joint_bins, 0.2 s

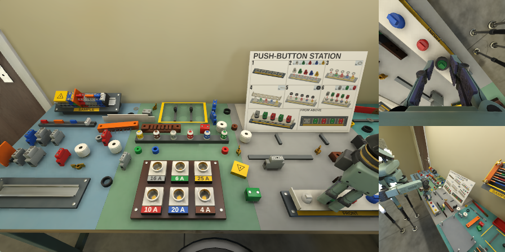R joints 100 108 -78 119 -69 91 134, 549 -239 58, 0 0 -100, -93 38 0, 37. Torso joints 569. Base. Camera 232 31 483, 67 27 -69, 38 -93 0

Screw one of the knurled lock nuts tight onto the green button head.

128 128 128 127 129 128 128 95 128 128 128 128
